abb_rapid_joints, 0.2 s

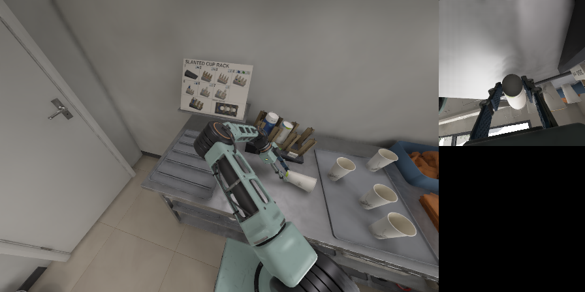R joints -51 76 -55 89 15 59 -70, 500 -55 905, -19 -73 -66, 97 -26 1, 52. Torso joints 433. Base. Head 17 47. Camera -3 159 1569, 65 20 -73, 29 -96 0
MoveAbsJ [-51.3,76.3,-55.2,88.7,14.6,59.4,-70.0], vmax, fine, tool0;
g_MoveTo 51.8;
Set_torso [432.9];
Set_base [0.0,0.0,0.0];
Set_head [17.0,46.9];

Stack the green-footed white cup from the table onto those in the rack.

MoveAbsJ [-49.1,69.5,-57.0,89.5,16.6,60.2,-70.2], vmax, fine, tool0;
g_MoveTo 50.4;
Set_torso [433.7];
Set_base [0.1,0.0,0.0];
